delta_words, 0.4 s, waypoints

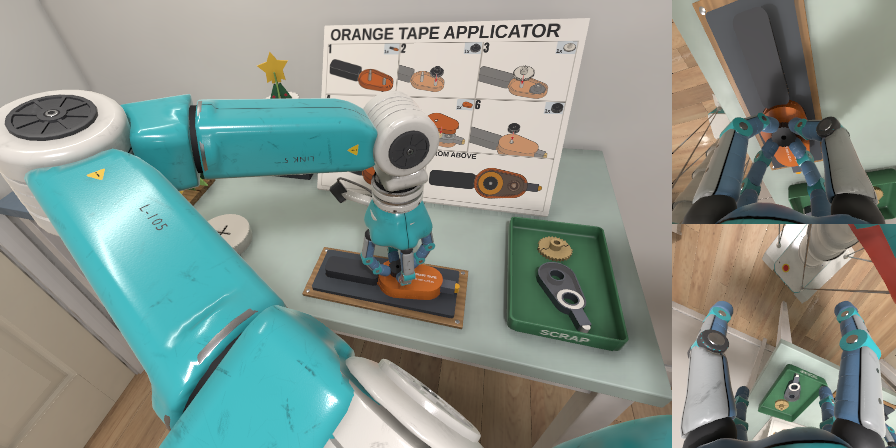R 324 313 101, 0 100 0, -82 0 58, 126, tips 0 -73 123, 72 0 123, 0 72 123, -72 0 123. L 38 416 344, 0 100 0, -19 0 98, 20, tips 0 16 122, 17 0 122, 0 -17 122, -17 0 122. Camera 465, -8 68 73, 99 12 0

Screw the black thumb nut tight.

R right 0 L right 1 up 1 cw 52 close 14t500485492i479500488m500521488r521500488
